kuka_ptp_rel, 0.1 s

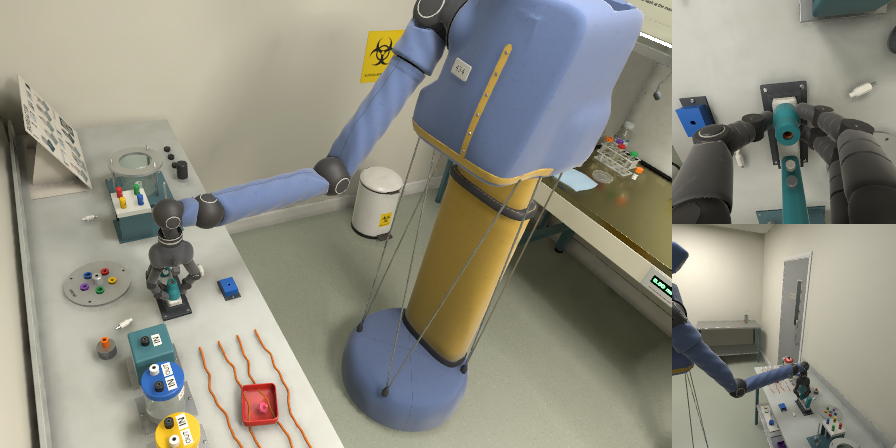R joints 32 -1 -5 68 11 -98 10, 922 -199 75, 2 0 -100, 96 -27 2, 25, tips 0 -24 176, 15 24 178, -15 24 177. Torso joints 926. Base. Camera 1231 767 1137, -52 -58 -62, -81 57 14

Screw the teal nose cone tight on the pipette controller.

PTP_REL {A1 0.44, A2 0.24, A3 -1.49, A4 -0.68, A5 5.26, A6 -0.16, A7 6.97}
GRIP(10.3)
